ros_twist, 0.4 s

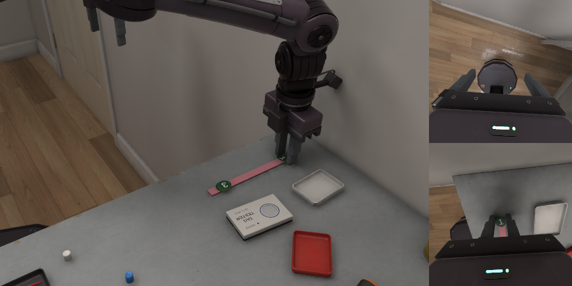R 473 -567 13, 1 4 -100, -18 -98 -4, 24. L 443 -4 98, 0 0 -100, 0 -100 0, 110. Camera -122 -988 575, 55 58 -60, 72 -69 0

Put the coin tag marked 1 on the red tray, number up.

right_twist: {linear: {x: -0.013, y: -0.017, z: 0.052}, angular: {x: 0.00, y: 0.00, z: -0.03}}
right_gripper: {position: 0.022}
left_twist: {linear: {x: 0.001, y: 0.000, z: 0.000}, angular: {x: 0.00, y: 0.00, z: 0.00}}
left_gripper: {position: 0.110}
